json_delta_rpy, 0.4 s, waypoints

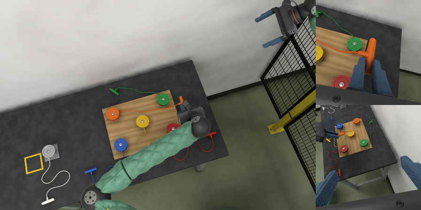R 894 -228 523, 14 74 -66, 99 -13 6, 110. L 768 135 267, 72 4 -69, 5 -100 0, 13. Camera 337 347 1541, 35 -7 -93, -29 -96 -3

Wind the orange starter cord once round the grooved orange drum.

{"right": {"position": {"x": -0.1, "y": 0.7, "z": 0.0}, "rotation": {"roll": -0.1, "pitch": 0.0, "yaw": 0.0}}, "left": {"position": {"x": -78.6, "y": 73.9, "z": 11.2}, "rotation": {"roll": 0.0, "pitch": 1.8, "yaw": 3.2}, "grip": 0.00}}
